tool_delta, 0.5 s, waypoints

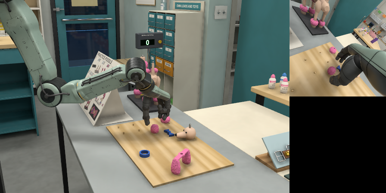R 44 473 1137, 0 100 0, 72 0 70, 68, tips 20 13 149, 31 100 150, 8 100 150, -13 49 79. Camera 1327, 0 32 95, 100 0 0

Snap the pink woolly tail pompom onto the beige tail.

R500500510500500500486t500509500i500492500m500491500r500500499
